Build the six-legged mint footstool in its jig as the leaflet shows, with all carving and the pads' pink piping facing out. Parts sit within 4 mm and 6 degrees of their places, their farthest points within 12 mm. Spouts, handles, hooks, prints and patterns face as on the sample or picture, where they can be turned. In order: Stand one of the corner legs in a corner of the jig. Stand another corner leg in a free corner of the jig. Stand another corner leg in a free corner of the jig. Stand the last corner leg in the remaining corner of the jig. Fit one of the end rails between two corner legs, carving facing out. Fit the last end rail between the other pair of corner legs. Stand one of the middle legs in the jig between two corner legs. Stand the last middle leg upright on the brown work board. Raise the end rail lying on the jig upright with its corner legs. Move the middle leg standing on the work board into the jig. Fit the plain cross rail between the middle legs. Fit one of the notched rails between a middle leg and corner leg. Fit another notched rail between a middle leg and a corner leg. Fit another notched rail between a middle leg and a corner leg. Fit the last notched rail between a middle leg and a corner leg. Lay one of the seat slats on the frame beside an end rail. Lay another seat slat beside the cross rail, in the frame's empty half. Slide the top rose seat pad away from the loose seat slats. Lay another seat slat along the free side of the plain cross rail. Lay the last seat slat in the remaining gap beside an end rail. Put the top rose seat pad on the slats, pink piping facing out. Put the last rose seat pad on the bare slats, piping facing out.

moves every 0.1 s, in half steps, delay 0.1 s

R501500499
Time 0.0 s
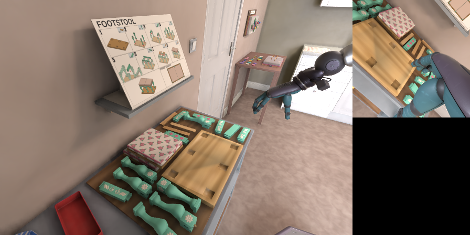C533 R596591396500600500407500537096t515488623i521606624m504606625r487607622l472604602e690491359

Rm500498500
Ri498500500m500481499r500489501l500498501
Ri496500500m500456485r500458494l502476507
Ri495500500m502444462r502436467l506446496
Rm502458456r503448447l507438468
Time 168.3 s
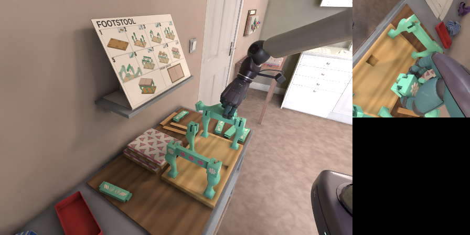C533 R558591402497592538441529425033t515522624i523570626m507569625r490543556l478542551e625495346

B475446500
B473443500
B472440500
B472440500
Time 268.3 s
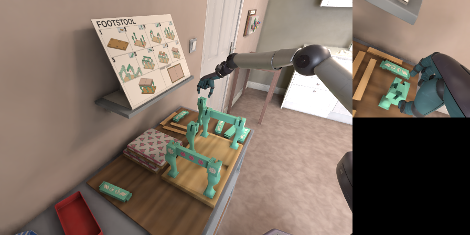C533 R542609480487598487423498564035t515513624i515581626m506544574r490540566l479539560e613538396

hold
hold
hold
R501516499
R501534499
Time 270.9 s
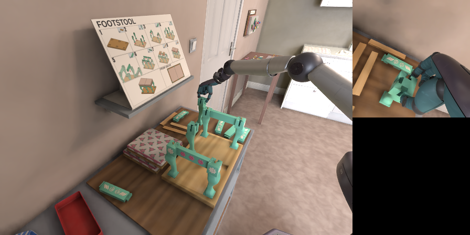C533 R542619481489599487422500563019t515522624i514569625m506544570r490540562l479539556e611544397

hold
Rm500500497r500501497l500500498
hold
R503490497m500500497l500501498
R503478497
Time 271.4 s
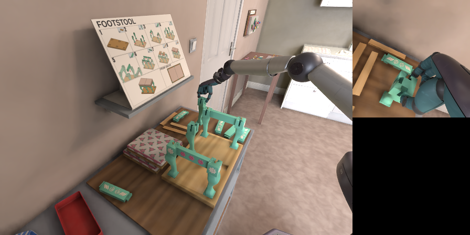C533 R542619481489599487422500563019t515522624i514569625m506544565r490541558l479540553e611544397

R503466497m500501498r499501499
R501460496
R500466497l500501499
R500478497r500502499
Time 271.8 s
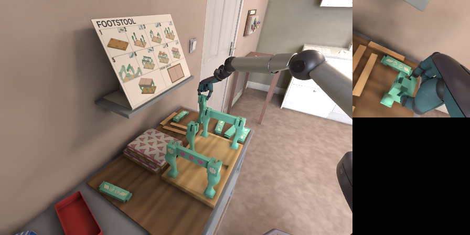C533 R542614481489599487422500563020t515522624i514569625m506545563r490541557l478541552e611542397

hold
hold
hold
hold
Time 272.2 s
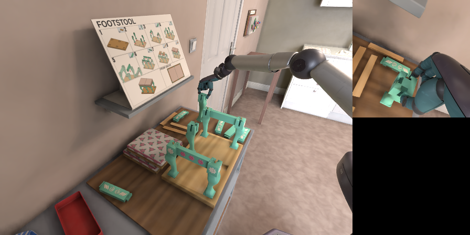C533 R542612481489599487422500563020t515522624i514569625m506545563r490543556l478542551e611541396

R503496497
R503488497e494494497
R503476497e494482497
R500460497e496466499
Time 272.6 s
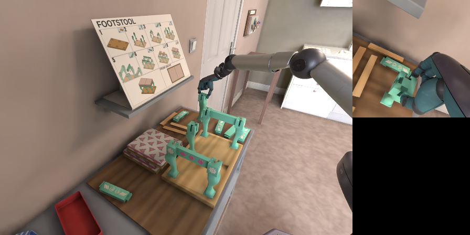C533 R542612481489598487422500563020t515522624i514569625m506545563r490543556l478542551e611541396

R500444497e497454500
R500432497e499444499
R501432496e499442499
R501436496e500446500
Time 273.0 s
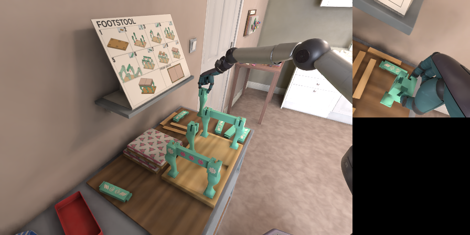C533 R542604481489599487422500563020t515522624i514569625m506545563r490543556l478542551e611534396

R503446497e499452501
R501446499e499452501
R501444499e499450501
R500442497e499448501
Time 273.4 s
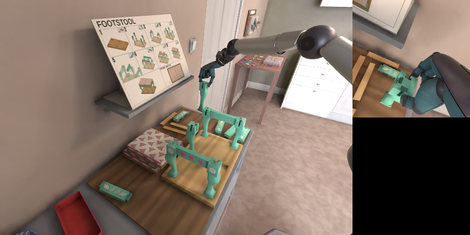C533 R542593481489599487422500563020t515522624i514569625m506545563r490543556l478542551e611524396

R501442496e499446501
R501444496e499448501
R503454497e499452501
R503468497e499466501
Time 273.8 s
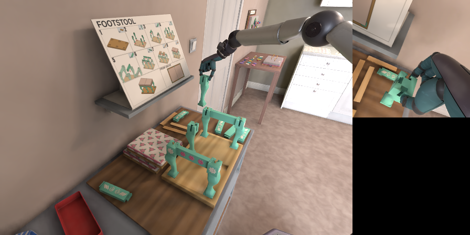C533 R542585481489599487422500563020t515522624i514569625m506545563r490543556l478542551e611515396

hold
hold
hold
hold
R505488486503506497500
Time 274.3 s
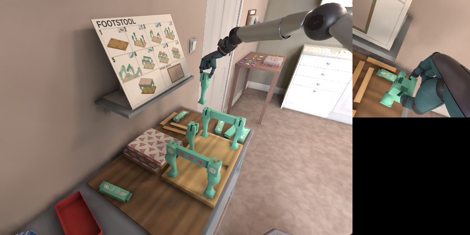C533 R542581481489599487422500563020t515522624i514569625m506545563r490543556l478542551e611510396

R510482474504512493500t502535487
R515470460508522488500
R520464448508530485500
R524458444508536483500
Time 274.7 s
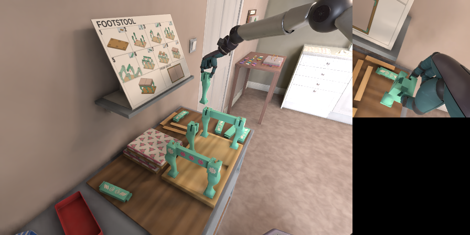C533 R544579478492599489426501567019t514523624i514569625m506545563r490543556l478542551e610502392

R527454441508540480500
R528452439506542481500
R531452436505544483500
R532452432502544483500
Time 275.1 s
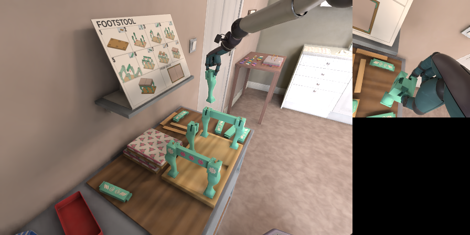C533 R548573468500600494443505582019t514523624i514569625m506545563r490543556l478542551e603487377

R534452428501544484500
R535452421499544486500
R539454413497546489500
R540458403494546492500
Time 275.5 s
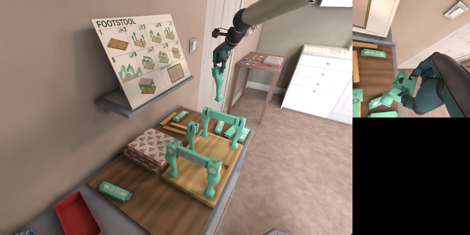C533 R553566458506600495464507593019t514523624i514569625m506545563r490543556l478542551e596479359

R541466393493546496500
R539476384492544500500
R537488377492542506500
R533506373493540510500
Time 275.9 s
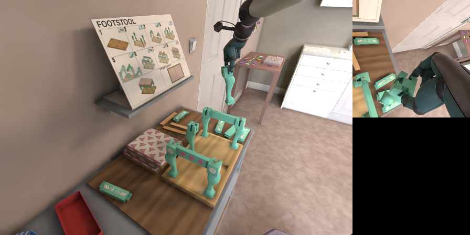C533 R560559440507599489493511599019t514523624i514569625m506545563r490543556l478542551e594472342

R527522373495536514500
R520540375498534517500e513482406
R513554379502530518500
R505568388507530520500
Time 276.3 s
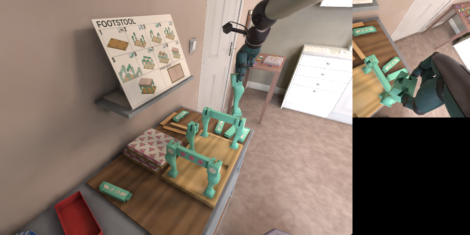C533 R565562418496599486514514598019t514523624i514569625m506545563r490543556l478542551e598467325

R498578395508528518500
R492590406511528515500
R488598413512528511500
R484604423513530506500
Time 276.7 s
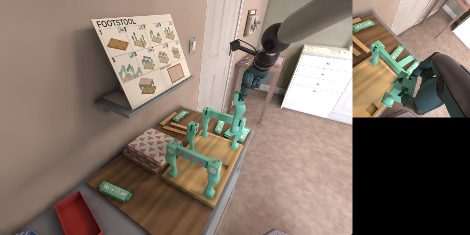C533 R564575400483598492529512595019t514523624i514569625m506545563r490543556l478542551e595470310

R481608434513530504500
R482612446513528501500t504534488
R483614457511526497500
R487602472510522495500
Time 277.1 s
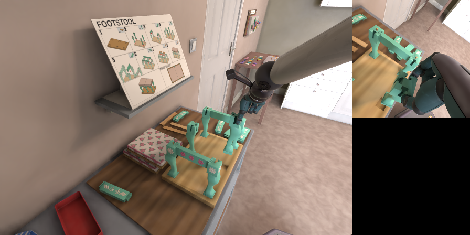C533 R561594388480598503545506589019t513523624i514569625m506545563r490543556l478542551e583486295

R492584485506516497500
R498552493503508497500
hold
hold
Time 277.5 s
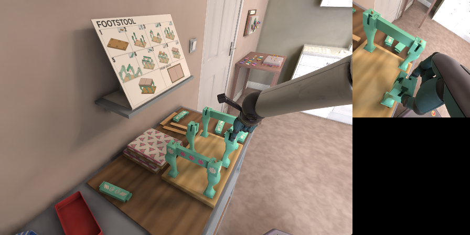C533 R559608385483598510554501584019t514523624i514569625m506545563r490543556l478542551e575503289

hold
hold
hold
hold
R502498504
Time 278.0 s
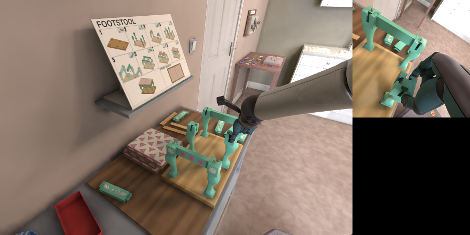C533 R559610384484598510554501584019t514523624i514569625m506545563r490543556l478542551e574504288

hold
Rt505534488
hold
hold
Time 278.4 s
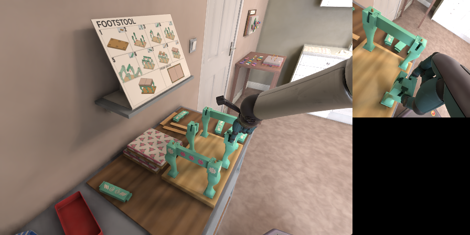C533 R558610385484598510554501584019t514523624i514569625m506545563r490543556l478542551e574504289

R503508503501504501500
R502518504501506501500
R502524504
R502524504499504501500
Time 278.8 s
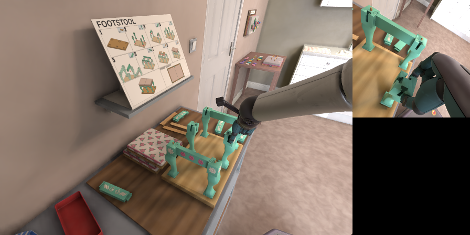C533 R558612385484598511556500583019t515523624i514569625m506545563r490543556l478542551e574506289

R500520503
R501518501
R503512500
hold
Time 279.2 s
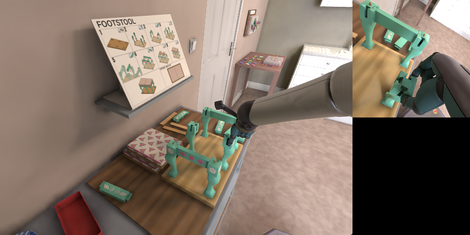C533 R558615385483598510557501582019t515523624i514569625m506545563r490543556l478542551e572509290

hold
hold
Rt503526492i505474492
R501500499t501509498i502491498
R501498499t500499500i500501500
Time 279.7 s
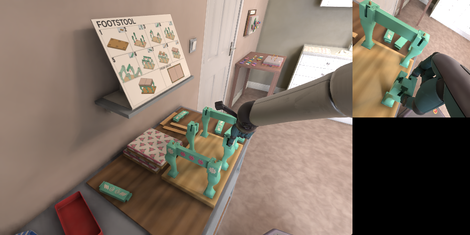C533 R558616385483598510557501582020t515523624i515569625m506545563r490543556l478542551e572509290

Rt500497500i498503500
R501500499501500501500t500495500i499504500
Rt500491500i500509500m500499505r500498503l500499504
Rt500493500m500498507r500498506l500499503
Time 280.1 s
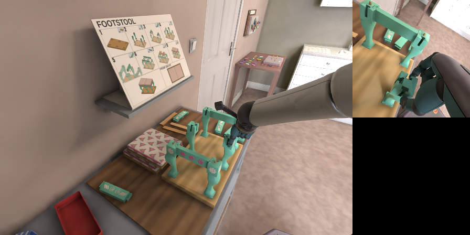C533 R558616385483598510557501582024t515519624i514573626m506545563r490543556l478542551e572509289

Rt500497500i500504500m500498508r500499504l501498506
Rm500500506r500500502l500499503
Ri500499500m500501504r500500502l500500503
Rt501501500m500501503l500500502
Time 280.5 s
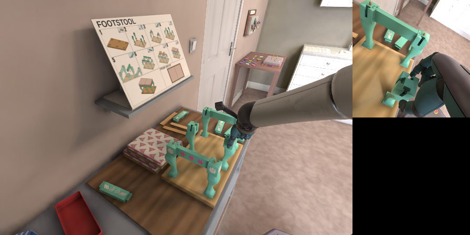C533 R558616385483598511557501582033t514514624i514579626m506543571r490541561l478540556e572509289

Rr500500502
Rr500500502
Rr500500502l501500501
Rr500500502
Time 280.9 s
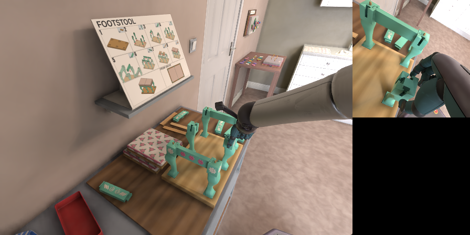C533 R558616385483598511557501582032t515514624i515579626m506544574r490541564l478540558e572509289

hold
Rr500499501l500499501
Rr500499501
R504498501
hold
R504500501
hold
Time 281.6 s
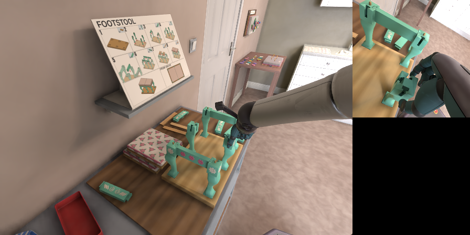C533 R558615385483598511557501582032t515514624i515579626m506544574r490540566l478539560e572509289

hold
R506478500
R510456498
R513442495
R513444495
